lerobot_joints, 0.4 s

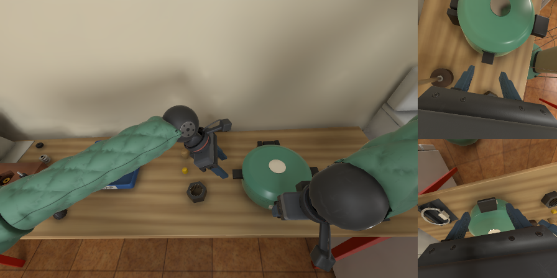R joints 133 14 -102 135 106 -68 115, 416 107 140, 26 0 -97, -1 100 0, 80. L joints 120 73 -111 129 118 -68 142, 570 271 112, 1 -47 -88, -100 -1 0, 56. Torso joints 454. Camera 243 274 601, 67 6 -74, 1 -100 -7
{"right_j1.pos": 132.8, "right_j2.pos": 13.6, "right_j3.pos": -102.4, "right_j4.pos": 134.9, "right_j5.pos": 106.0, "right_j6.pos": -67.6, "right_j7.pos": 114.7, "right_grip.pos": 73, "left_j1.pos": 119.7, "left_j2.pos": 73.1, "left_j3.pos": -110.7, "left_j4.pos": 129.1, "left_j5.pos": 117.7, "left_j6.pos": -68.0, "left_j7.pos": 141.8, "left_grip.pos": 51, "t1.pos": 453.8}

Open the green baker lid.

{"right_j1.pos": 130.1, "right_j2.pos": 12.1, "right_j3.pos": -106.1, "right_j4.pos": 135.4, "right_j5.pos": 100.6, "right_j6.pos": -65.7, "right_j7.pos": 117.6, "right_grip.pos": 73, "left_j1.pos": 119.7, "left_j2.pos": 73.1, "left_j3.pos": -110.7, "left_j4.pos": 129.1, "left_j5.pos": 117.7, "left_j6.pos": -68.0, "left_j7.pos": 141.8, "left_grip.pos": 51, "t1.pos": 453.8}
